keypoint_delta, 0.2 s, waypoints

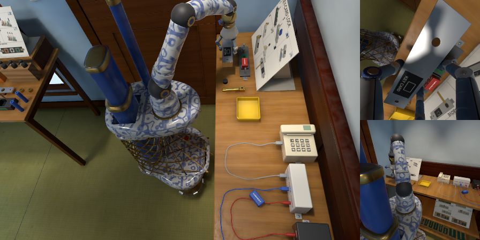R 113 1003 1083, 1 100 0, 100 -1 -8, 73, tips 0 -45 147, 36 23 147, -40 23 146. Base. Camera 1097, -14 84 53, 99 16 0

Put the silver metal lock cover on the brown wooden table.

R496557501514500500485501503t500507499i497493499m501496499 B500500500
